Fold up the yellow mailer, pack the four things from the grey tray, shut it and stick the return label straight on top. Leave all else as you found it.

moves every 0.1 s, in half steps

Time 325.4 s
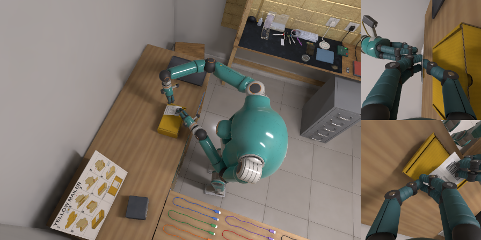C562 R496839466514598488546483413000t500496644i512505646m488504646e558783499 L511839447443516580520598494000t500509646i512497645m488496645e586860346

R477538434500498500500 L490524494491500469500
R482540446500498500500 L493524496491500469500e478494512
R492550464e485520474 L498524499491502469500e466492505
R498558480e497522486 L497522501492500471500e460492501
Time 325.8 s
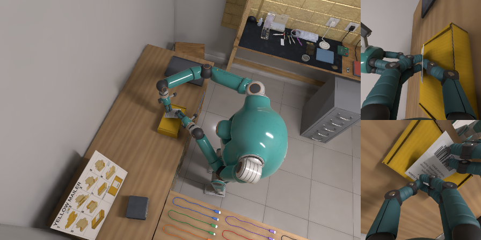C562 R492848454515598488547483414000t500496644i512505646m488504646e552787490 L510844446449534579541590488000t500509646i512497645m488496645e581859348

R503550492 L497516501494500480500e471492501
R501536498 L500508500496500488500e486496503
R500522500
R501514498
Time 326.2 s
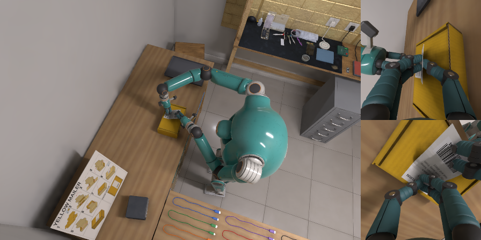C562 R492855453514598488547483414000t500496644i512505646m488504646e552791489 L510847446453542578551585485000t500509646i512497645m488496645e577858348

R502512501t500511495i500492496m500491496
Rt500521487i500483491m500482491
Rt500526482i500479488m500478487
hold
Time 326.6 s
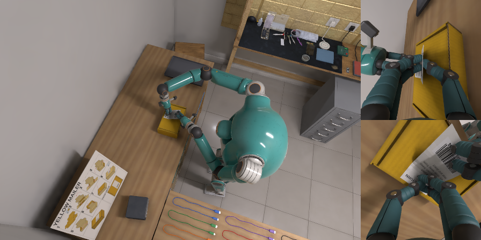C562 R493856452514598488548482414000t500502641i512502644m488502644e553791490 L510847446453542578551585485000t500509646i512497645m488497645e577858348

Rt500522484
R501510503t500521485m500480489 Li500508496m500508496
Rm500479489
hold
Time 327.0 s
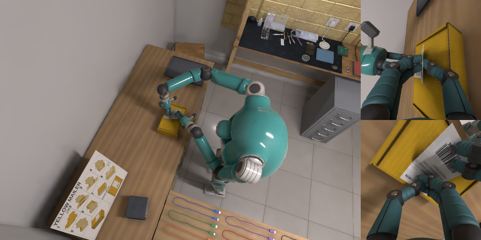C562 R493856452514598488548482414000t500502641i512502644m488501644e553791490 L510847446453542578551585485000t500509646i512497645m488497645e577858348

R500512504
Rt500516489i500487492m500484492
R500514504t500511493i500491495m500489495
Rt500505497i500496498m500493498
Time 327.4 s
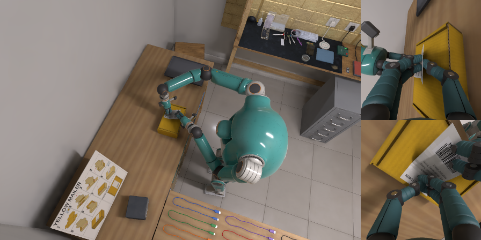C562 R493856452514598488548482414000t500502641i512502644m488501644e553791490 L510847446453542578551585485000t500509646i512497645m488497645e577858348

Rt500499500i500501500m500498500
Rt500495502i500504502m500502503
Rt500495502i500504502
Rm500502502 L499500502500500500500
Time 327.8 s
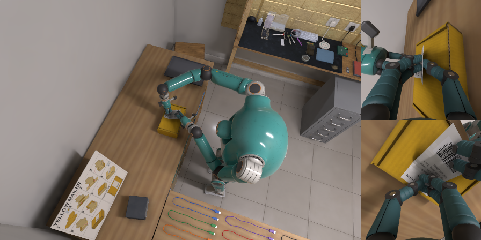C562 R492856453514598488548483414000t500499642i512505646m488502644e553791490 L510847446453542578551585485000t500509646i512497645m488497645e577858348

R502514501t500496501m500502502
Rm500503502 L498500499
hold
Rt500497501 Lt500491496i500507496m500507496
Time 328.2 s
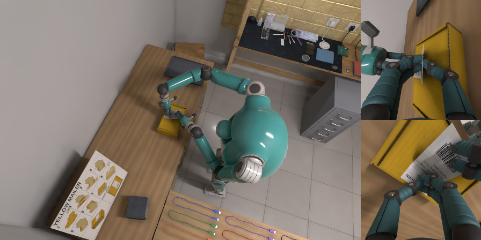C562 R492856452514598488548483414000t500497642i512506646m488502644e553791490 L510847446453542578551585485000t500509646i512497645m488497645e577858348

Rt500497501m500504503 L500498500t500496499i500503499m500503499
Ri500501500 Lt500501500i500499500m500499500
Rt500496501 Lt500502500i500498500m500498500
L500498500t500503499i500497500m500497500
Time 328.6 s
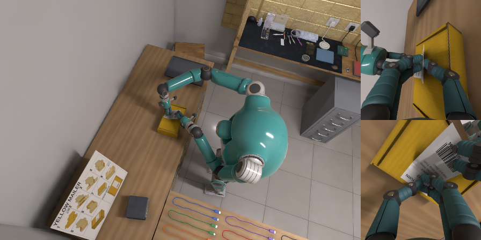C562 R492856452514598488548483414000t500496642i512507646m488502644e553791490 L510847446453542578551585485000t500512647i512496645m488496645e577858348

Rm500505503 Lt500504499i500496500m500495500
Ri500499500 Lt500505499i500492501m500492501
Li500492502m500492502
Rt500497501 Lt500502499
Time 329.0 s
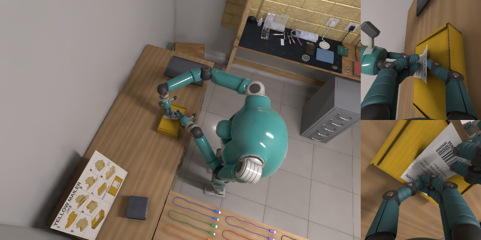C562 R492856452514598488548483414000t500495642i512507646m488502644e553791490 L510847446453542578551585485013t500518646i512488646m488488646e577858348

Rt500497501 Lt500500499i500496501
Rt500506497i500492497m500498500 Lt500498498m500498500
Rt500518490i500484491m500489494
Rt500525484i500478488m500482490 Lt500497499
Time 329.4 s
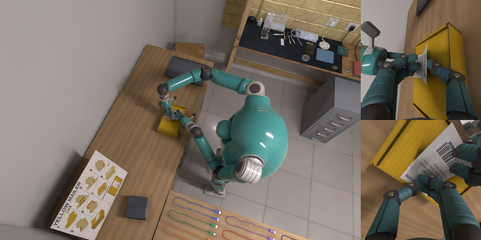C562 R493856452514598488548483414000t500498640i512503645m488502644e553791490 L510847446453542578551585485016t500518645i512486646m488486646e577858348

Rt500523485m500481490
Rt500521487i500482490
Lt500498499
R500514504 Lt500498500
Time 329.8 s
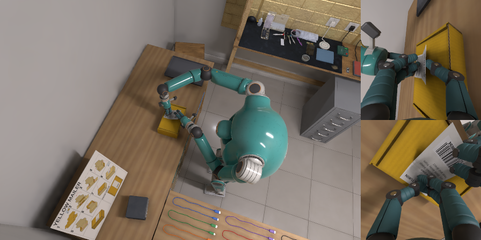C562 R493856452514598488548483414000t500502640i512501644m488501643e553791490 L510847446453542578551585485014t500517645i512485646m488485646e577858348

Rt500520487m500481490
Rt500516490i500486492m500484493 L500500500t500498500
Rt500511494i500491495m500488496 L508500498
Rt500505497i500495498m500493499 L518498494
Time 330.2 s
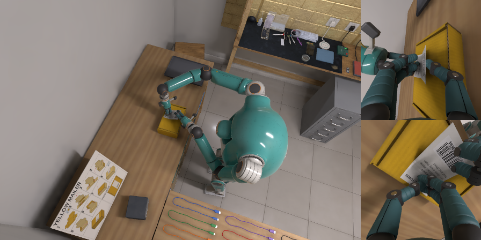C562 R492856452514598488548483414000t500502641i512502644m488502643e553791490 L510847446453542577551585485014t500517646i512485646m488485646e578858348

Rt500499500i500500501m500498501 L522498495
Rt500493503i500504502m500502503 L524496496
Rt500494502m500502502 L521496497
R502514501m500502502 L515496498
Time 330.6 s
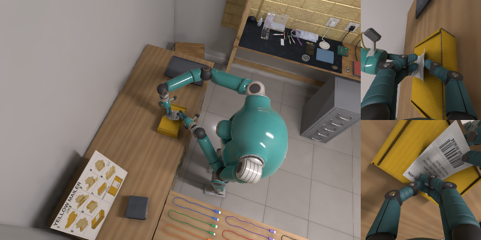C562 R492856452513598488548483414000t500498642i512505646m488502644e553791490 L515847444453542578550585485013t500515645i512485646m488485646e581859347

Rt500496501m500503502 L504502498t500501500
Rt500496501
hold
L499500502
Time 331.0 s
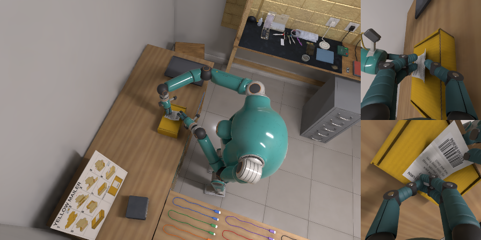C562 R492856452513598488548483414000t500497642i512506646m488502644e553791490 L515847444453542578551585485014t500516645i512485646m488485646e581859347

Rt500497501m500504502 L498500499
Rm500504503 L504490479
Rt500496501i500501500 L508480453
Rm500505503 L499474433
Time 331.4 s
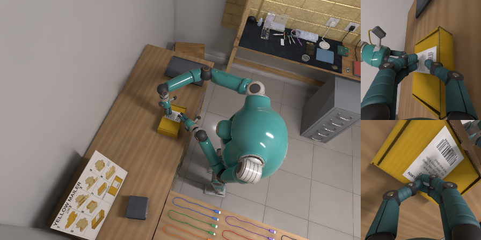C562 R492856452514598488548483414000t500496641i512506646m488502644e553791490 L516844438453542578551585485014t500516645i512485646m488485646e582860344

R503512502 L484474424
R505502503 L474474420
R510490504502502497500i500499500 L473474422
R528488496 L481480443
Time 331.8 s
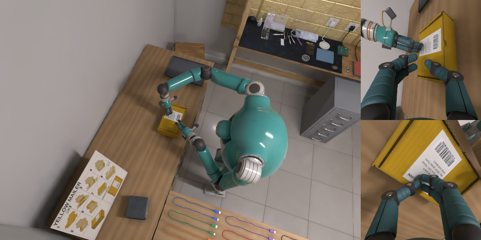C562 R493855453514598488547483413000t500493642i512507646m488505646e553791491 L512839423453542578551585485014t500516645i512485646m488485646e578861333

R545490488501500498500t500508497i500493497m500494498 L491488469
R545504488t500520489i500484492m500484491 L497496486
R529512492t500494503i500499501m500501501
R514518497t500492504i500501502m500504502
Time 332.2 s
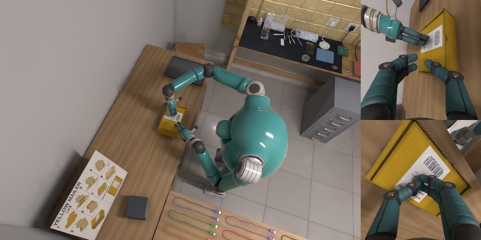C562 R501855450514598489547483413000t500498641i512503645m488503645e557791496 L511837418453542578550585485014t500516645i512485646m488485646e577860330

R506518499
R503512499
Rm500502501
R503508499t500498502
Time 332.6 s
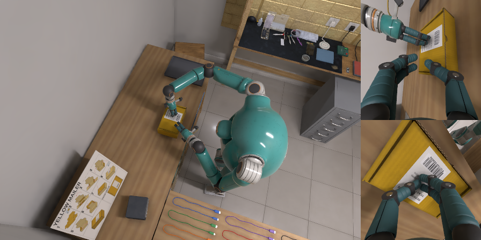C562 R502856450514598489547483413000t500492643i512504647m488504646e557792496 L511837418453542578550585485014t500516645i512485646m488485646e577860330

R506502499t500499502m500501501
R517494496t500497501i500498499m500501500
R528490494t500509495i500489495m500490495
R535492489t500521487i500480489m500480489
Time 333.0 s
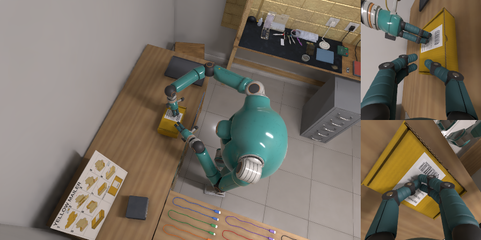C562 R506854449515598489547483413000t500494643i512501645m488501645e558792498 L511837418453542578550585485014t500516645i512485646m488485646e577860330

R541500488t500526483i500478487m500478487
R530510490
R514516497t500522486m500481489
R503516499i500483489
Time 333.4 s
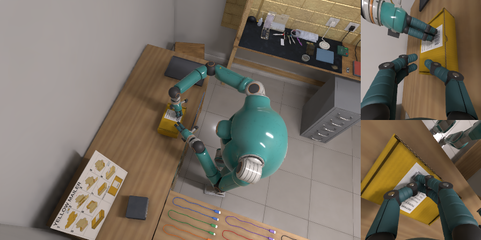C562 R511856448515598489547483413000t500498641i512498644m488498644e561793501 L511837418453542578550585485014t500516645i512485646m488485646e577860330

R500512500t500519488i500484490m500484491
Rt500513492i500489493m500489494 L500502500
R500506500t500507495i500493496m500494497
R500494500t500502498i500498498m500498499e497488501
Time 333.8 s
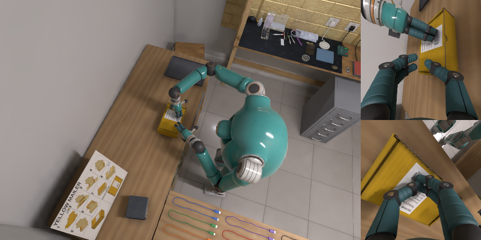C562 R511856448515598489547483413000t500496641i512498644m488498644e561793501 L511837418453542578551585485014t500516645i512485646m488485646e577860330

R500476500t500496501i500503501m500503502
R500468500t500494502i500505502m500505502
R501474498t500494502
R500486500
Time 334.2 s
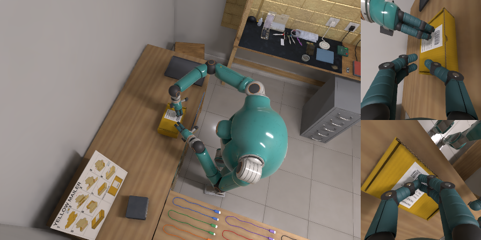C562 R511851447515598489547483413000t500492642i512502646m488502645e561789501 L511837418453542578550585485014t500516645i512485646m488485646e577860330

hold
Rt500508497i500494497m500494497
Rt500520490i500485492m500485492
R502498501t500525485i500480488m500480488 L498498499t500503500i500497500m500497500
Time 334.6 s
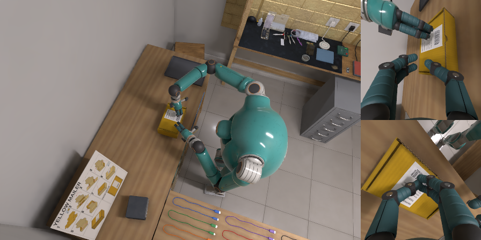C562 R511850448515598489547483413000t500496641i512500644m488500644e561789501 L511837418453542578551585485014t500516645i512485646m488485646e577860330

R513470513t500514491i500490493m500490494 L491478492t500511500i500488500m500489500
R529432532t500492500i500511501m500511501 L481450481t500515500i500485500m500485500
R545426556t500473504i500524503m500525503 L479436477
R556448573t500470505i500530504m500530504 L479442480i500493500
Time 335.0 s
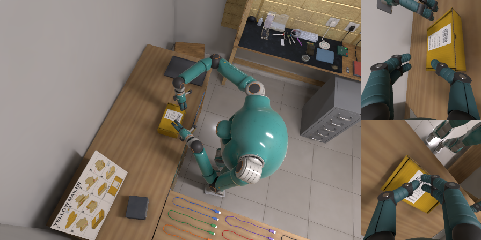C562 R518838456514598489547483413014t500482643i512513646m488514646e567783508 L507827415453542578550585485042t500530645i512471647m488471646e569858331

R564468582501500498500i500524502m500524502 L487464487
R564474587t500490501 L493486496
R565478588m500505500e589466551 L500498500
R565478585t500500501i500502500e591462543
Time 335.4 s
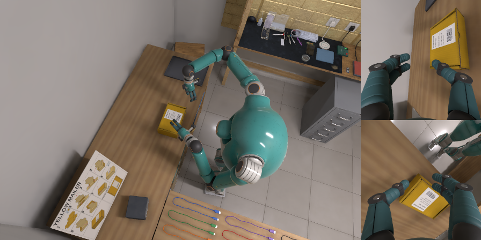C562 R530833472515598489546483413047t500467645i512531647m488531647e585777520 L506823414453542578551585485045t500532645i512470647m488470646e565856331

R551482569t500501500
R536488548t500501500
R517496525501498498500t500501500i500499499m500499499
R506498509
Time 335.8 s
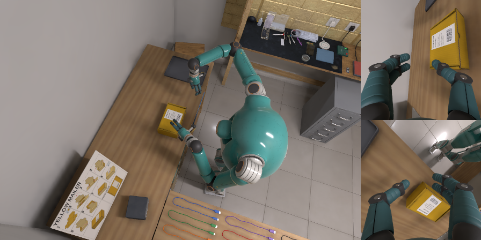C562 R539830483515598489547483413046t500468645i512531647m488531647e597772524 L506823414453542578550585485045t500532645i512470647m488470646e565856331

Ri500499500
hold
hold
hold
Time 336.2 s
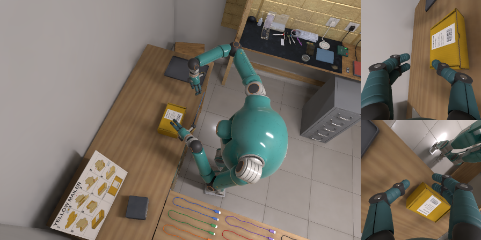C562 R539830483515598489547483413045t500468645i512531647m488531646e597772524 L506823414453542578550585485045t500532645i512470647m488470646e565856331

hold
hold
hold
hold
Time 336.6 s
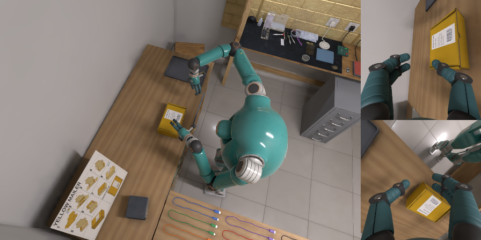C562 R539830483515598489547483413045t500468645i512530647m488531646e597772524 L506823414453542578550585485045t500532645i512470647m488470646e565856331

done
